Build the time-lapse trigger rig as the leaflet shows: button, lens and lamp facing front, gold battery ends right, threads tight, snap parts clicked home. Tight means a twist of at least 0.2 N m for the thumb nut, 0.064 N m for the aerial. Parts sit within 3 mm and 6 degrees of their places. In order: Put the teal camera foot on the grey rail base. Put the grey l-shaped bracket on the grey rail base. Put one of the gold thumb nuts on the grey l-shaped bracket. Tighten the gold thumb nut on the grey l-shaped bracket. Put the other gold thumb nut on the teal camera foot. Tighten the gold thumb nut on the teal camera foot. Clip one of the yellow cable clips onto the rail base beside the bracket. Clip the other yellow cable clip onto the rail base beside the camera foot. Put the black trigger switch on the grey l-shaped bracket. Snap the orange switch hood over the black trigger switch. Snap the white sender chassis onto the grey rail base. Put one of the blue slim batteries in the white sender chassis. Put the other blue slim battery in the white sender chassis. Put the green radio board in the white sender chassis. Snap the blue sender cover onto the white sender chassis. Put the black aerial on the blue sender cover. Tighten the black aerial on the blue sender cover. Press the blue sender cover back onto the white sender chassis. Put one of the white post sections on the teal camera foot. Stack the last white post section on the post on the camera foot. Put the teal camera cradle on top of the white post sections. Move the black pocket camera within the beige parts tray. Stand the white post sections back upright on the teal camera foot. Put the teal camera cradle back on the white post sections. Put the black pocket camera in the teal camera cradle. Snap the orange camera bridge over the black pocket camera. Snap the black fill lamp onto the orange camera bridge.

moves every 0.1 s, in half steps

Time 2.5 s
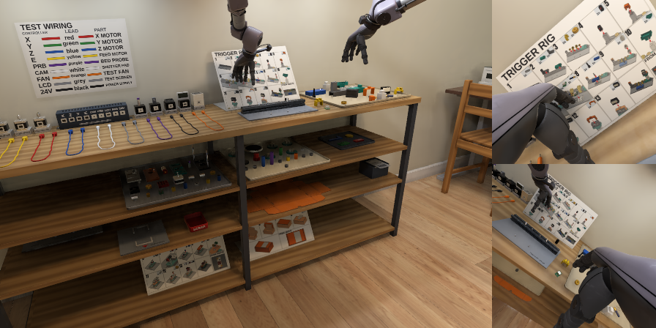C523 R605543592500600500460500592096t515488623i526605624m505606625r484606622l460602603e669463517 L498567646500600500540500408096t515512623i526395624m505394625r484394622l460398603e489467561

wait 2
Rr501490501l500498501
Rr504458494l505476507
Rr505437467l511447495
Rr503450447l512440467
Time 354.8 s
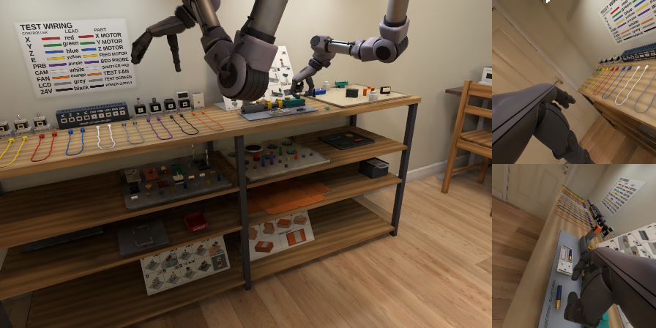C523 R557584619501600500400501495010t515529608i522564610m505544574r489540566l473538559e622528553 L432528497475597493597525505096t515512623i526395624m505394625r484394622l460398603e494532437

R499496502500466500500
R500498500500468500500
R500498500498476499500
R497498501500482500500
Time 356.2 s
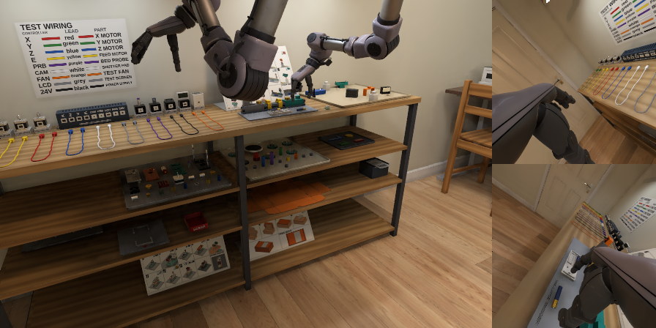C523 R556583619500600500404500472053t515501625i525595626m505544574r489540566l473538559e617525559 L432528497475597493597525505096t515512623i526395624m505394625r484394622l460398603e493532437

hold
Rt500495499
hold
hold
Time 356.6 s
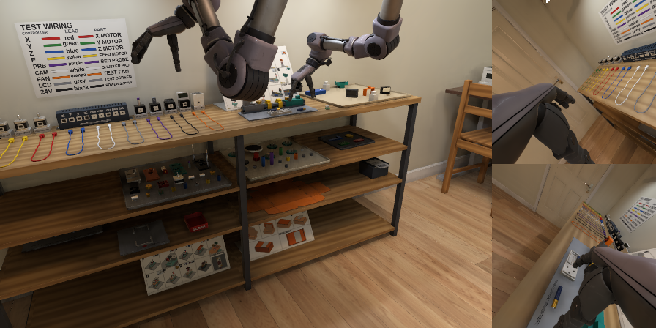C523 R556583619500600500404500472071t515488623i526604624m505544574r489540566l473538559e617525559 L432528497475597493597525505096t515512623i526395624m505394625r484394622l460398603e493532437

hold
R500504500t500501500i499494501
R500510500500502500500t500505501i499491501
R500514500t500508501i499489501
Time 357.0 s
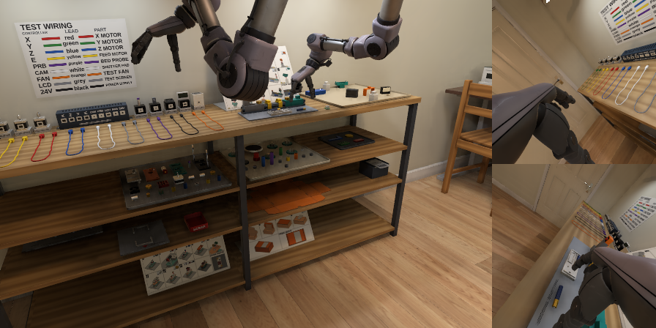C523 R556584619500600500404500473064t515491624i525597626m505544574r489540566l473538559e616526559 L432528497475597493597525505096t515512623i526395624m505394625r484394622l460398603e493532437

R501516498500502500500t500510501i499490500
R500518500500502500500t500510500i499490500
R500520500500502500500t500510500i499490500
R500520500499504502500t500510500i500495500
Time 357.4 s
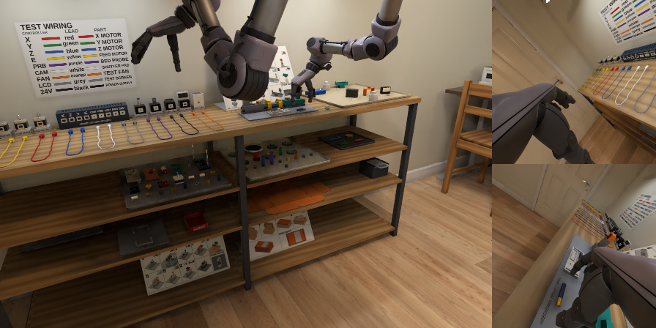C523 R556588619500600500403500474045t515504624i524584626m505544574r489540566l473538559e615526558 L432528497475597493597525505096t515512623i526395624m505394625r484394622l460398603e494532437

R500520500t500506500i500495500
R500522500t500505500
R500522500t500504500
R500522500t500499500
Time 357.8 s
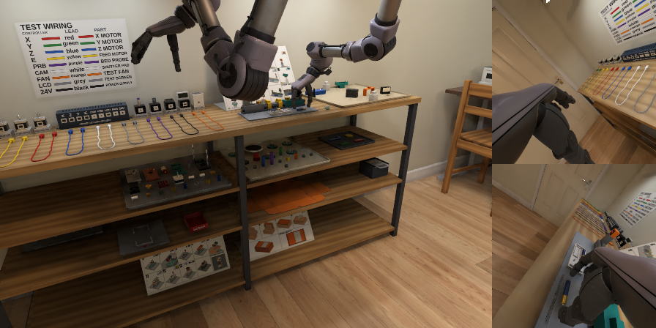C523 R557593619500600499403499475037t515511624i524581626m505544574r489540566l473538559e614526558 L432528497475597493597525505096t515512623i526395624m505394625r484394622l460398603e494532437

R500518500t500505500i500493499m500500499
R500514500t499500500i500499500m500500501
R500508500t500501500i500499500m500500501
R500506500t499500500i500504500
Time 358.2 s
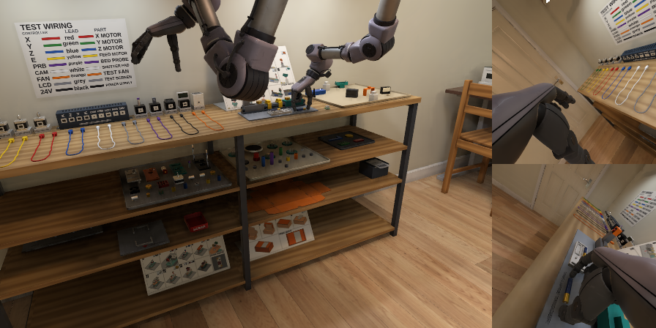C523 R556595620500600500403500475034t516512624i523578625m505544575r489540566l473538559e612526558 L432528498475597493597525505096t515512623i526395624m505394625r484394622l460398603e494532437

hold
Ri500503500m500500499
hold
Rt499502500i500499500
R502504497500500504500t499505500i500495500
R502504497498500506500t499509500i499491500
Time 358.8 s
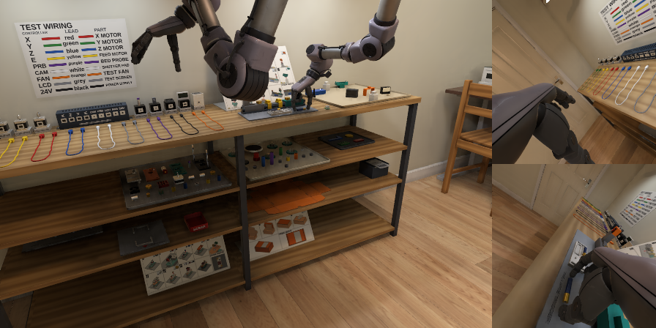C523 R557595620499600500403499475033t516513624i523577625m505544574r489540566l473538559e613526558 L432528498475597493597525505096t515512623i526395624m505394625r484394622l460398603e494532437

Rt499501500i500499500
Rt500506500i500496500m500500499r500500499l500500499
Rt500507499i500497499m500500497r500500497l500500497
Rm500500497
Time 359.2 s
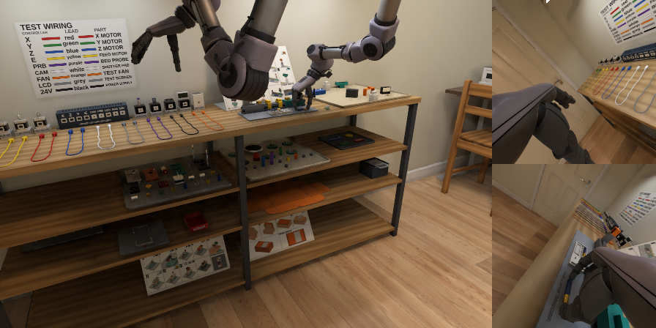C523 R557595620498600500403498475029t516514624i523573625m505544573r489540564l473538558e613526558 L432528498475597493597525505096t515512623i526395624m505394625r484394622l460398603e494532437

Rt500508500i500497500m500500497r500500497l500500498
R498502496i500497500m500500497r500500497l500500498
R498488496m500500497
R494472494t500507499i500495499m500500497r500501498l500501498
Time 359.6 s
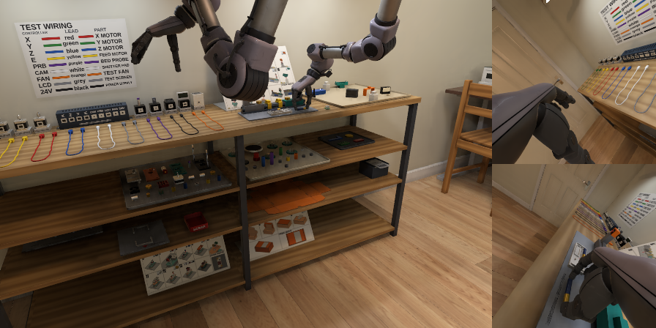C523 R556593619498600499403498475026t515518625i523573625m505544568r489540560l473538555e614526558 L432528497475597493597525505096t515512623i526395624m505394625r484394622l460398603e494532437

R474468488499502502500i499494499
R449476479r500501499
R422484469500502500500l500501499
R413490465500504500500
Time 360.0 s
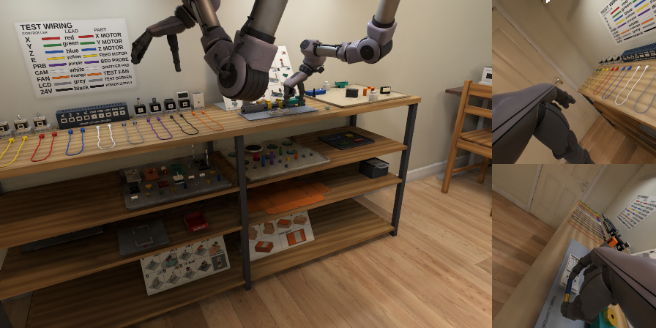C523 R544588614498600499403497477026t515518624i523573625m505544567r488541559l473539554e609528555 L432528497475597493597525506096t515512623i526395624m505394625r484394622l460398603e494532437

R409492465
R416496467500504500500
R445506479
R473518487
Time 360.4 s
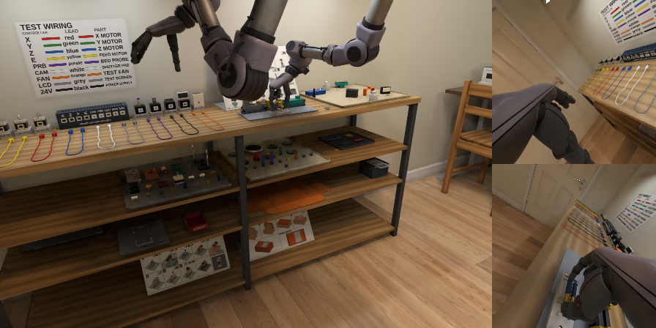C523 R530589608498600499402497479026t515518624i523573625m505544567r488541559l472539553e596530550 L432528497475597493597525505096t515512623i526395624m505394625r484394622l460398603e494532437

R492516495502500501500
Rt502506499
hold
hold
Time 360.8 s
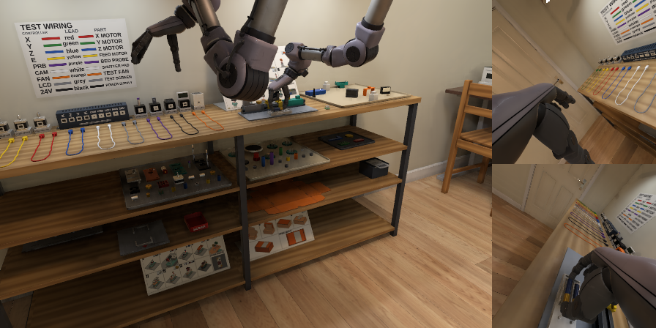C523 R529590608497600500402497479026t515518624i523573625m505544567r488541559l472539553e595530549 L432528497475597493597525505096t515512623i526395624m505394625r484394622l460398603e494532437

R499502502500502500500
R494506501498504499500
R496508500
R497506501
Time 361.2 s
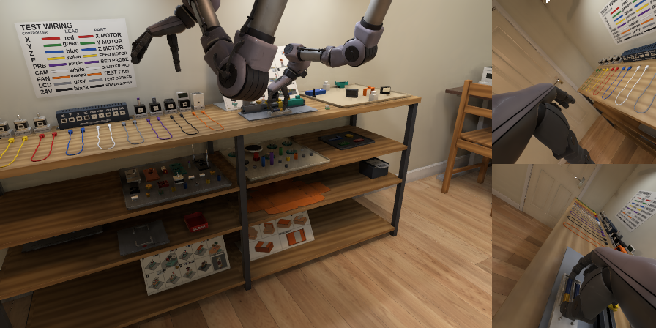C523 R528591608498600499402497481026t516518624i523573625m505544567r488541559l472539553e594530549 L432528497475597493597525505096t515512623i526395624m505394625r484394622l460398603e493532437

R500504500
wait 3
R498502499
hold
hold
Rt501505500i500496500
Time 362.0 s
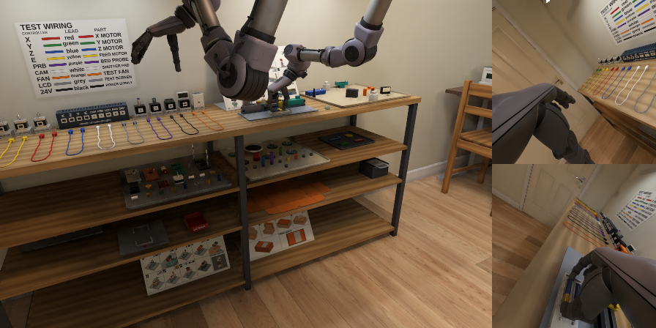C523 R528592608498600499402498481026t516517624i523572625m505544567r488541559l472539553e594530549 L432528497475597493597525505096t515512623i526395624m505394625r484394622l460398603e493532437

R500498500t500501500i500498500
Rt500499500i500501500
R500498500
R500486500t500499500i500501500
